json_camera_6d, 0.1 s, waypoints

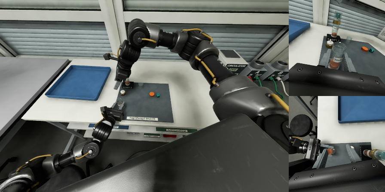R -162 -74 554, -48 57 66, -12 -79 60, 58. L -158 46 631, 24 -63 74, 97 19 -15, 36. Head -20 53. Camera 1391, 0 -60 -80
{"right": {"position": [-0.162, -0.074, 0.554], "rotation": [-0.867, -0.211, -0.452, -0.121, -0.791, 0.599], "gripper": 0.058}, "left": {"position": [-0.158, 0.046, 0.631], "rotation": [0.044, -0.752, -0.658, 0.971, 0.188, -0.149], "gripper": 0.036}, "head": [-0.352, 0.921]}

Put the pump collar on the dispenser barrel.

{"right": {"position": [-0.162, -0.083, 0.584], "rotation": [-0.887, 0.083, -0.455, -0.359, -0.744, 0.564], "gripper": 0.061}, "left": {"position": [-0.158, 0.047, 0.632], "rotation": [0.051, -0.753, -0.656, 0.970, 0.193, -0.147], "gripper": 0.001}, "head": [-0.350, 0.921]}
